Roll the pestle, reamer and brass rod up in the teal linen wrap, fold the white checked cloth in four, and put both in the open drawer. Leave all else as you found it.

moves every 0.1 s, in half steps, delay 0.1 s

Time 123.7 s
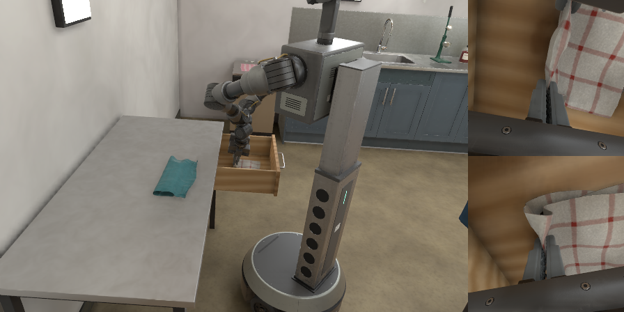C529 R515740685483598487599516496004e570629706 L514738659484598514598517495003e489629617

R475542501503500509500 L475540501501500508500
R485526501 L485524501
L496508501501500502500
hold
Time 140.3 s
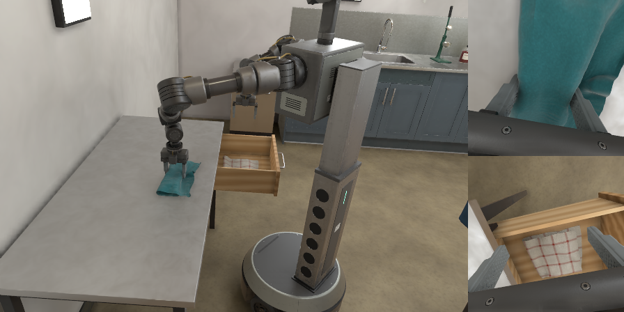C529 R527691719500600500600500495110e578590730 L448707576500600500600500492073e456597531

L500500500500500500490
L500500500500500500490
L500502500500500500490
L500500500500500500490
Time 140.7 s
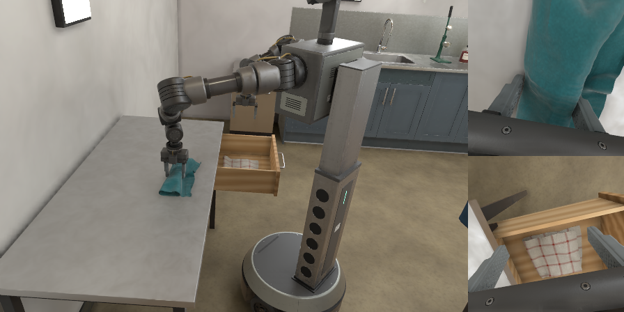C529 R527691719500600500600500495110e578590730 L447707576500600500600500492055e456597531

L502500499500500500490
L502500499500500500490
L500500500500500500490
L500500500500500500490
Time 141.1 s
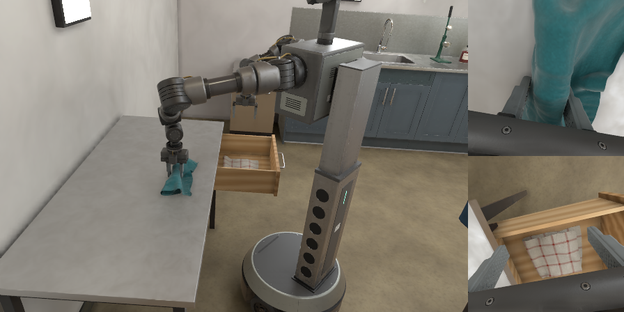C529 R527691719500600500600500495110e578590730 L448707576500600500600500492039e456597531

L500500500500500500490
L500500500500500500490
L500500500500500500490
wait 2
L500488500e498488501
